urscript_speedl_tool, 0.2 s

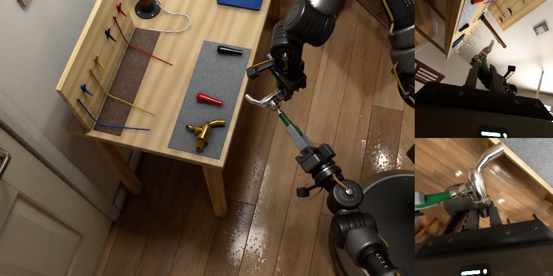R 113 1068 595, 3 100 -6, -50 7 86, 20. L 129 1063 481, -49 3 87, -50 -83 -25, 24. Camera 1231, -8 91 40, 100 8 0

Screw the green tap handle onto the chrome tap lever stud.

speedl(in_tool([0.000, 0.000, 0.000, 0.00, 0.00, 0.00]), a=5) # right
rq_move(255) # right
speedl(in_tool([0.000, 0.002, 0.003, -0.01, -0.01, 0.02]), a=5) # left
rq_move(255) # left
